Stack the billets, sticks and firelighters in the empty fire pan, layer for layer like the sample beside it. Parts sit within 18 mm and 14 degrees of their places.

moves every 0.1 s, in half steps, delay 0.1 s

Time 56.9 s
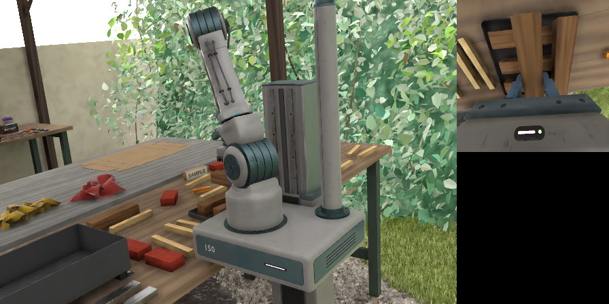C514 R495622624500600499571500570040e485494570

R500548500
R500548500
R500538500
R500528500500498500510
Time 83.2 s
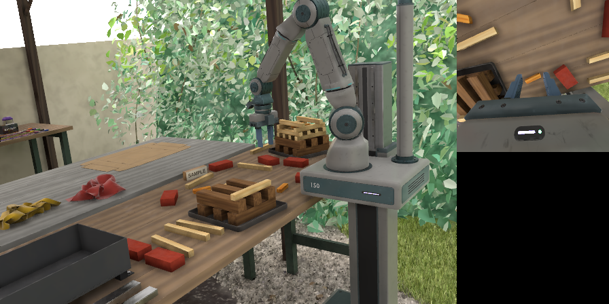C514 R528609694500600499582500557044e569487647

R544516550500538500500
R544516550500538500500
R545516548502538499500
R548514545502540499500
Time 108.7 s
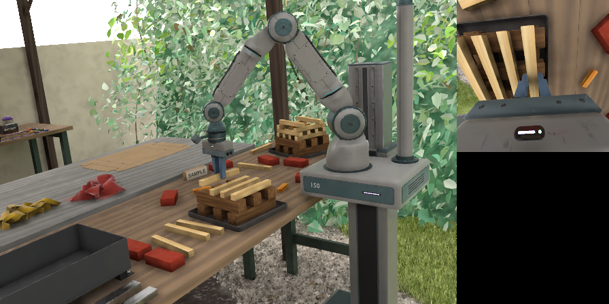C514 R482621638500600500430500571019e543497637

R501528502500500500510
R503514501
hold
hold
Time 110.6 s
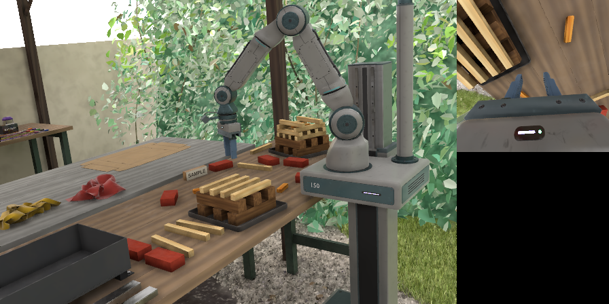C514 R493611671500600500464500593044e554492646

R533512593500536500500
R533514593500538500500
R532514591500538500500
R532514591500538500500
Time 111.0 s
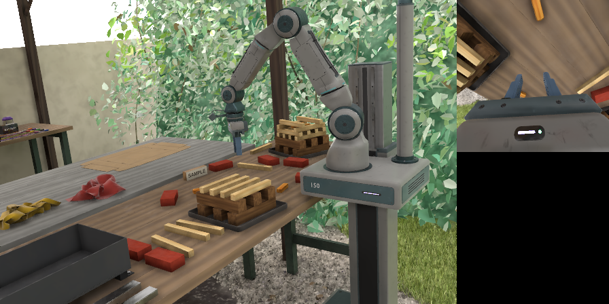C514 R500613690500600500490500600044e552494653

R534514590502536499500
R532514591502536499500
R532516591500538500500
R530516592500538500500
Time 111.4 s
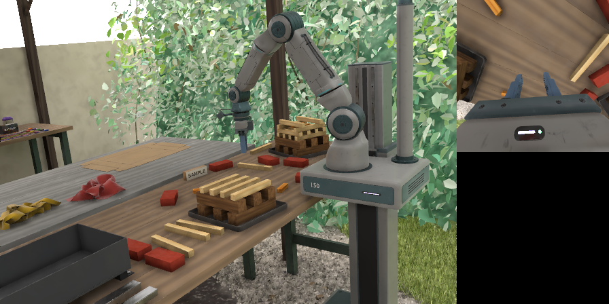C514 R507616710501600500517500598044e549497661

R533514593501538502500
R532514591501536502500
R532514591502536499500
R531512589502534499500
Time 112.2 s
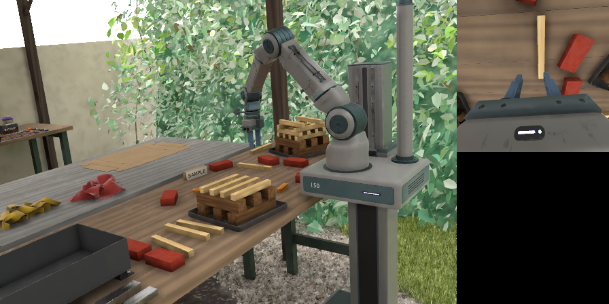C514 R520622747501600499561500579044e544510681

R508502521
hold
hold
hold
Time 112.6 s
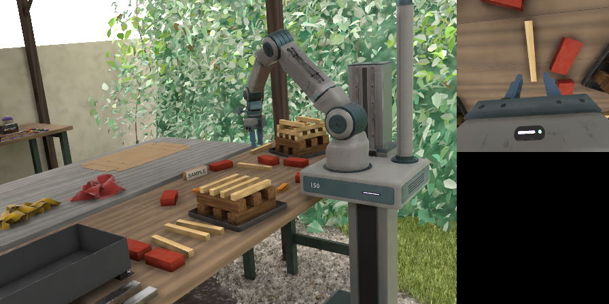C514 R522622752501600499562500578044e545512684

hold
hold
R492520505
R483546511
R478570514
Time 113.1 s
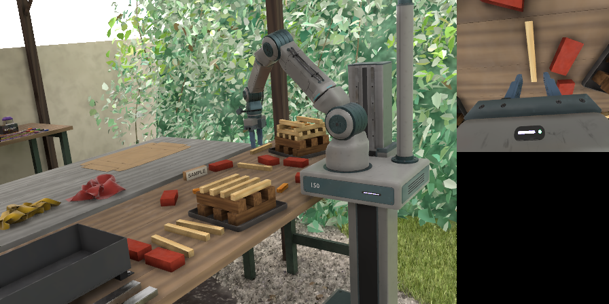C514 R521623752500600500562500578044e544513685

R481582512
R488580508
R495570503
R498550501
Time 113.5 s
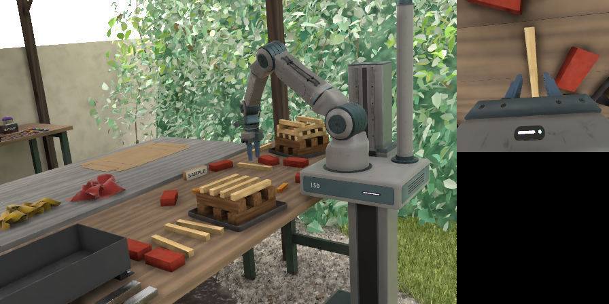C514 R518639755501600499562500578044e539523692

R502534499
R502516499
hold
hold
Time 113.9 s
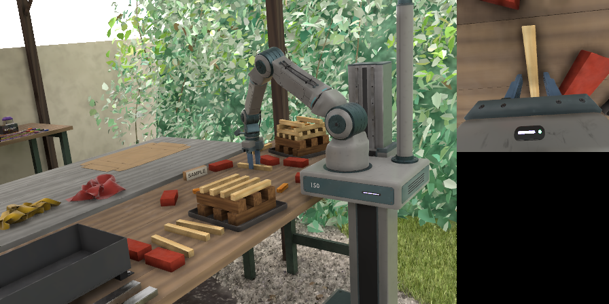C514 R518647754501600499562500579044e537527694

R500500500500502500469
hold
hold
hold
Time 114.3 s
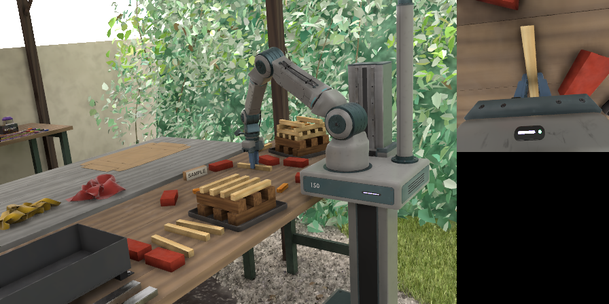C514 R518647755501600499563500578019e537527694

hold
R500500500500500500493
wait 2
R499476498
R498450494
R496428479
R490420459
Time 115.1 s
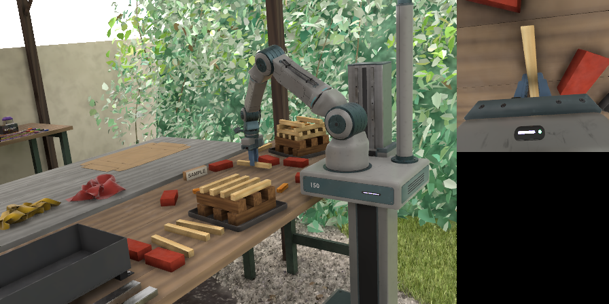C514 R517643754500600500563500578019e538524692

R483424433
R478436410500502500500
R476452399500504500500
R473462394
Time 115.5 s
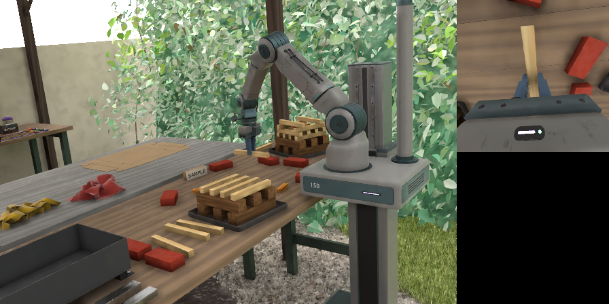C514 R514627741500600500563500578019e541511679

R472468392499502498500
R473472391499504498500
R472476390
R471480391498502501500
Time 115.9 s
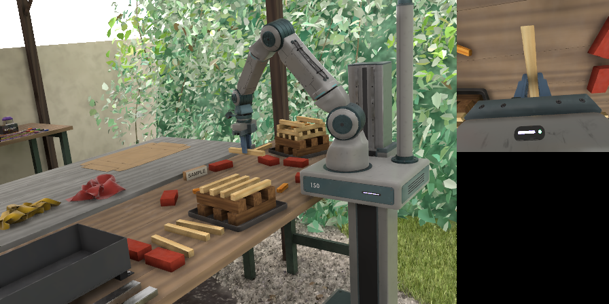C514 R509620719501600500565499576019e543502663

R471482391498502501500
R472482390500504500500
R472482390
R471484388500502500500
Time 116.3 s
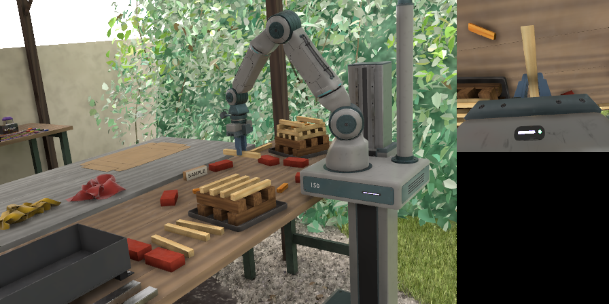C514 R503616696500600500566500575019e547496649

R472486390497502499500
R472486390497502499500
R471488388500504500500
R471488388
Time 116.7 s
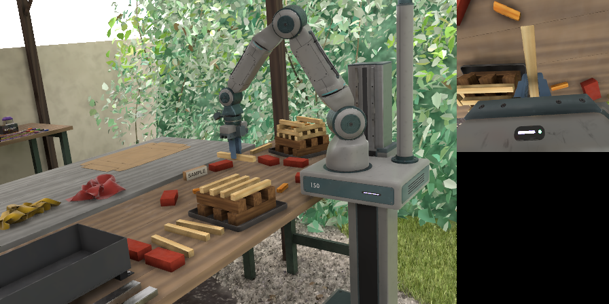C514 R497613672501600500568500574019e551493639

R471490388500502500500
R471490388498502501500
R471492388498502501500
R472492390498502501500
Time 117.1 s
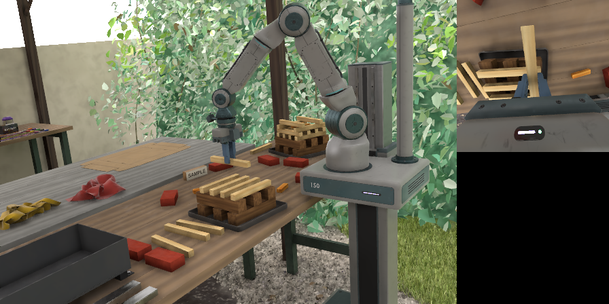C514 R491611648501600500569499572019e553492629

R472496390499504498500
R473498391
R475504405500502500500
R480508420e487512475
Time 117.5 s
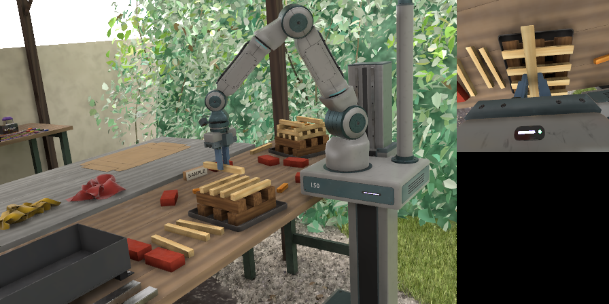C514 R485610625501600500571499571019e552494621

R487518446
R492522472
R497516488
hold
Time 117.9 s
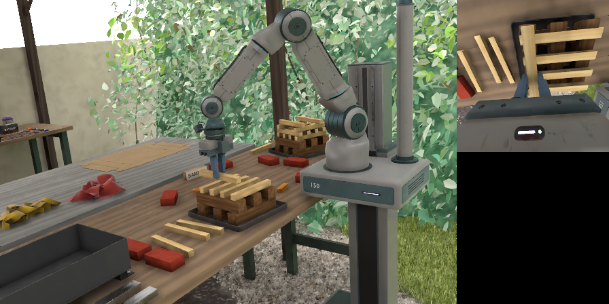C514 R482613613501600500571499570019e548497616

hold
hold
R499520498
R498538497
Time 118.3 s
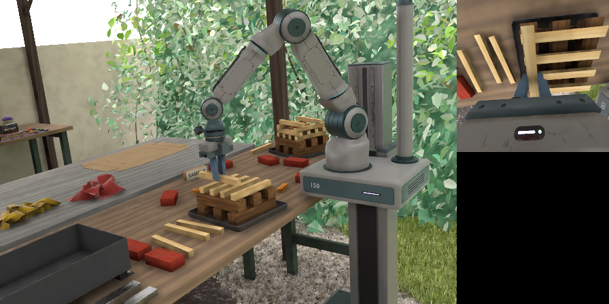C514 R482614612501600500571500570019e548497616

R498540497500502500500
R500530500500502500510
R501516502500500500500
hold
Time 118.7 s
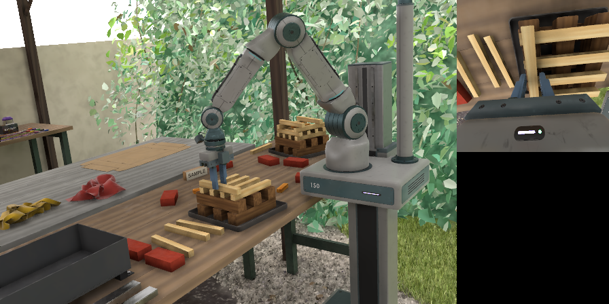C514 R482621612501600500572499570029e544500614

hold
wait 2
R500478500
R498458497500500500515
R484444479
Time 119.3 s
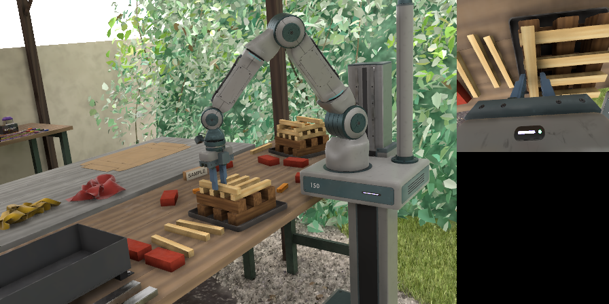C514 R482620612501600500571499570029e544499614

R469450458500498500500
R450480437500492500500
R442514428500490500500
R438540425500488500500
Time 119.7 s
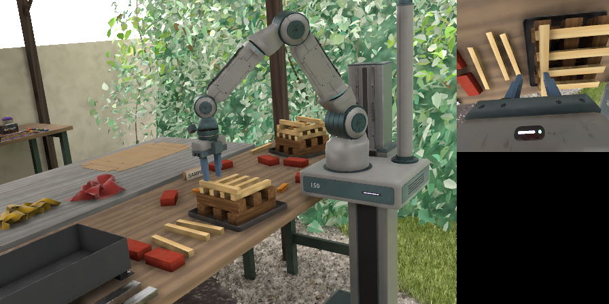C514 R476611604501600500570500572044e545499612

R442546428500490500500
R449540438498492501500
R457528447498494501500
R467516459
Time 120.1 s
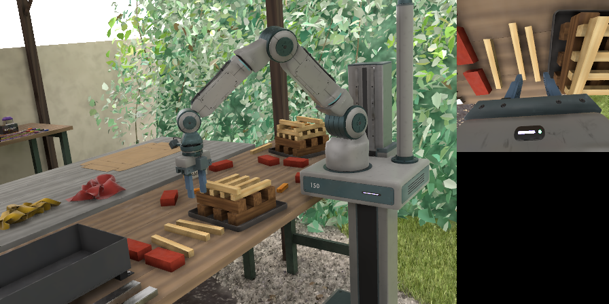C514 R463619589501600500564499576044e534511603

R475508468
R486504483
hold
hold
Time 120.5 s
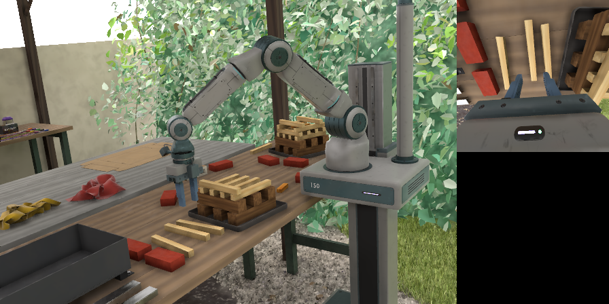C514 R458622582501600500564500577044e530516600

R500498500500498500500
hold
R500500500
R498504501500500500492
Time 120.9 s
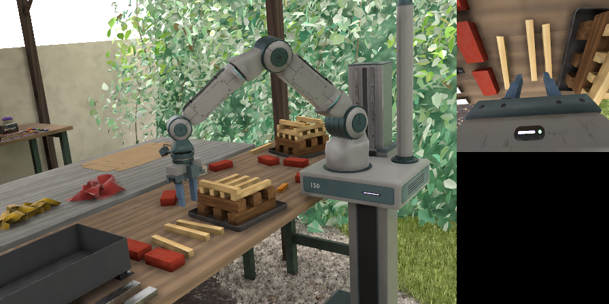C514 R458622582501600500563500578044e530516600

R494518506
R488536510
R484554515
R482564516
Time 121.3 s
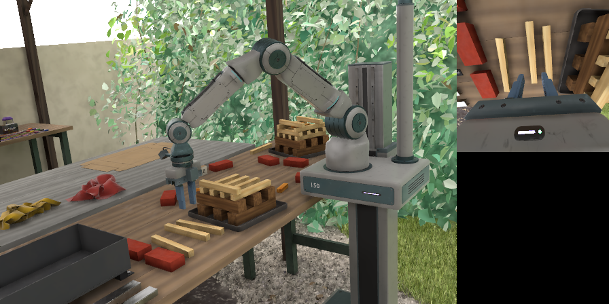C514 R457626583501600500563500578036e528518600

R487566513
R491564508
R495556503
R498546501
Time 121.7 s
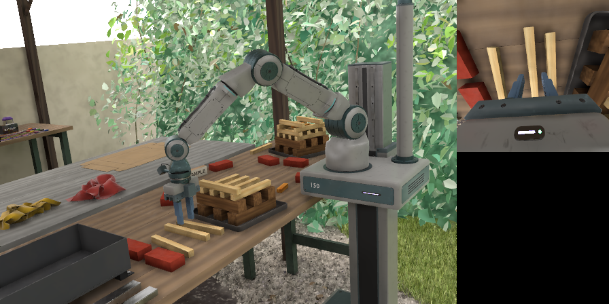C514 R454639586501600500563499578036e522526600

R502534499
R502524499
R500512500
hold
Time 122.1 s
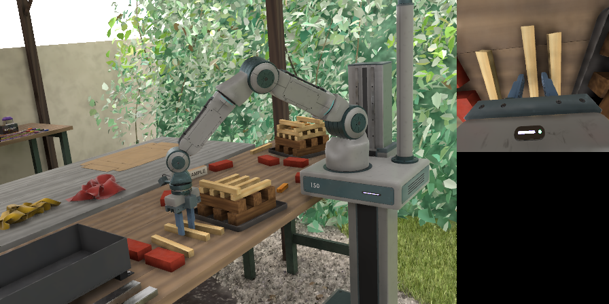C514 R454647586501600500563500578036e519531599

hold
R500500500501500502477
hold
hold
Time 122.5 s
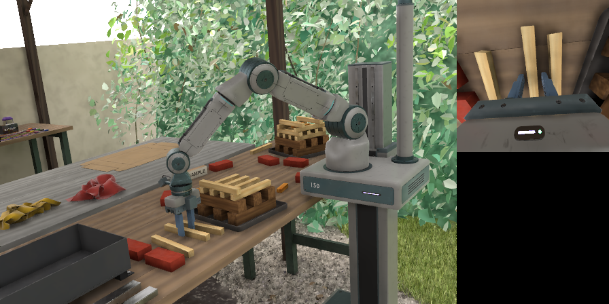C514 R454648586501600500563500578031e519531599

hold
hold
R500500500500500500493
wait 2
R500476500
R503450501
R510424508
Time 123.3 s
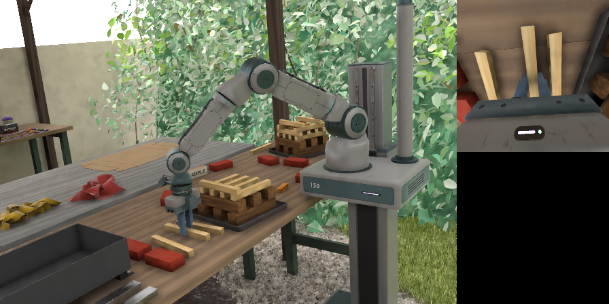C514 R454646586500600500563500578019e519530599

R518410517
R531404530499504498500
R546408542
R559420555500504500500
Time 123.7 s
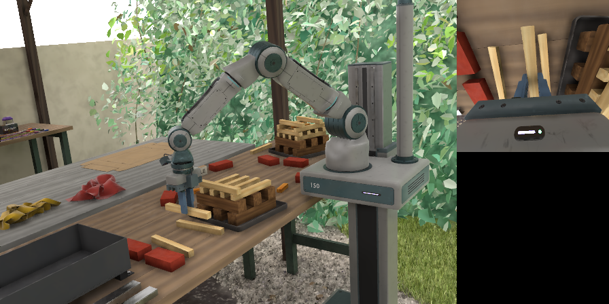C514 R457628589500600500564500577019e527518602

R566432562502506499500
R571442566
R573452570501504497500
R578460574500506500500
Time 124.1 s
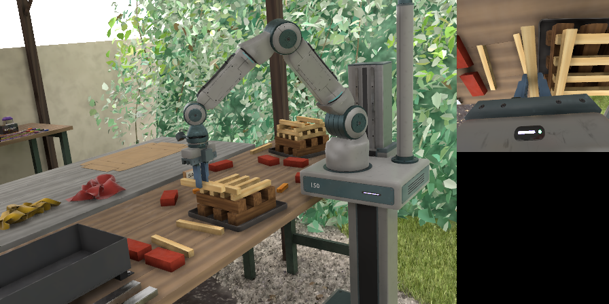C514 R470613602500600500566500575019e541503610

R579466575500506500500
R582474576502504499500
R582484576501504497500
R580494577499506498500
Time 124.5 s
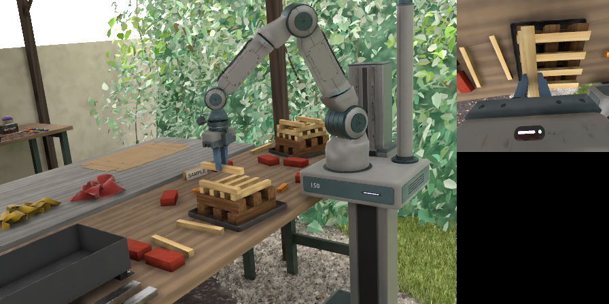C514 R487606617500600500569500573019e556492620

R579506575
R567520564502504499500
R552532548
R530538528
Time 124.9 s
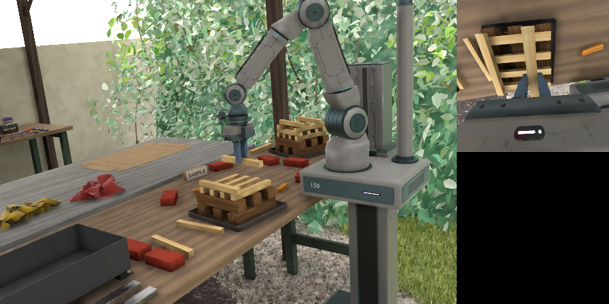C514 R503607633500600499571500570019e567487628

R514536515
R503522505
hold
hold
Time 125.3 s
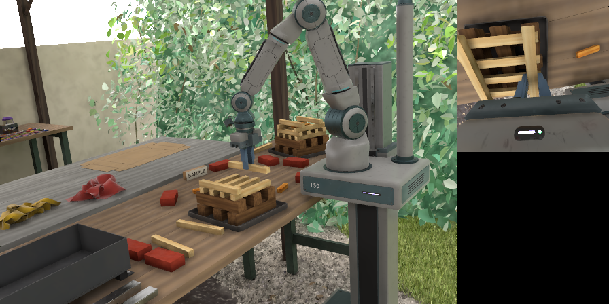C514 R507614637501600500571499570019e564488628

hold
R501520502
R501538502
R501540502
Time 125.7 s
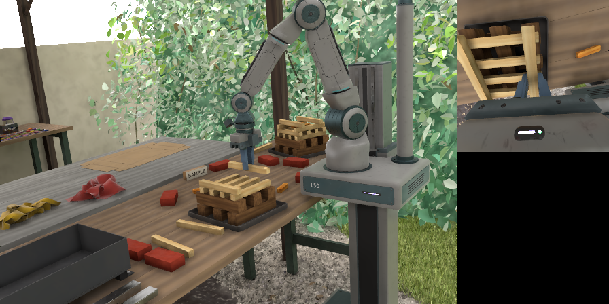C514 R507615637501600500571500570019e563489628

R500530500500500500510
R500516500
hold
hold
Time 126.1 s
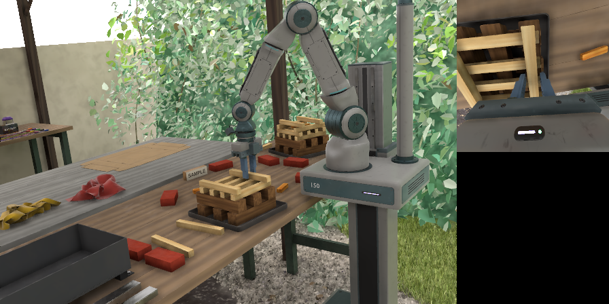C514 R508622637501600500571499570029e557491627

hold
R500478500
R497458495500500500515
R481446474
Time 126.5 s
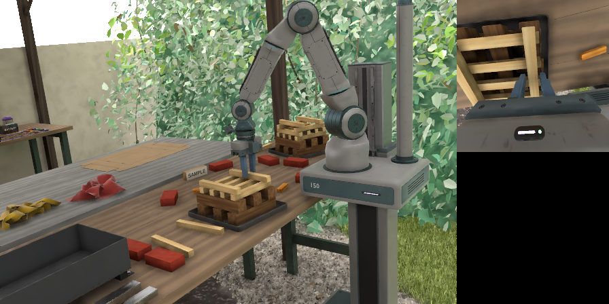C514 R507619637501600500571499570029e558490627

R463450450
R446466430500500500500
R440482420
R435494413
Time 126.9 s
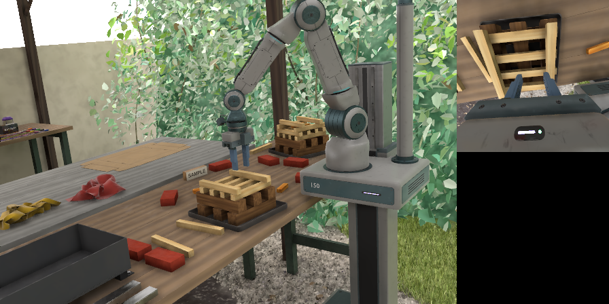C514 R499610626501600500571499570044e562489625

R434502412
R434506412
R435510413
R434512414
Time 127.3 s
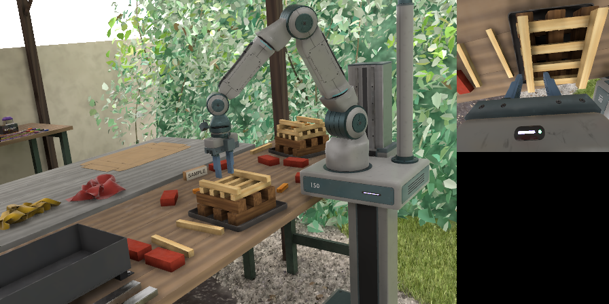C514 R485610607501600500571499570044e553494615

R434514414
R435514413
R436514415
R436516415
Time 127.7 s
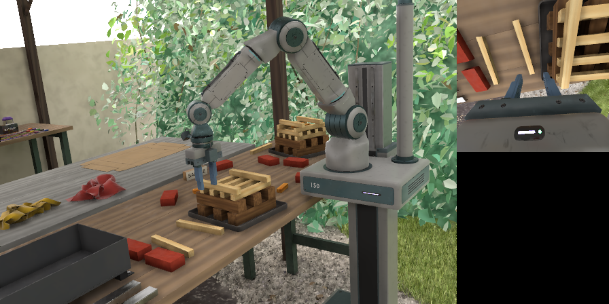C514 R471613589501600500571499570044e543503605

R436516415
R436518415
R440518420499502503500
R446518430
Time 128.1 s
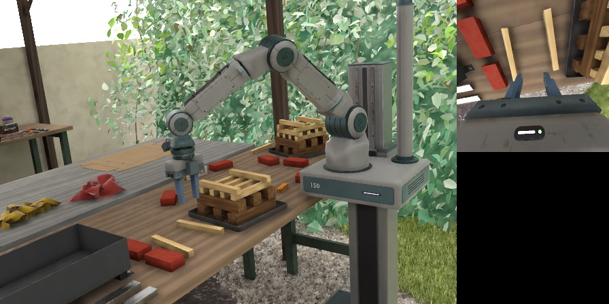C514 R458617571501600500572499570044e533516595

R455516441
R468518457
R477518472
R489510486
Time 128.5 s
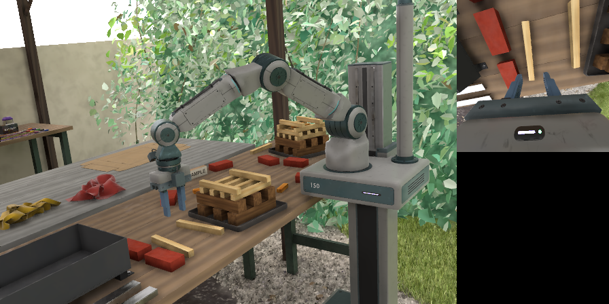C514 R449621560500600500572500569044e526528589

hold
hold
hold
R493522507
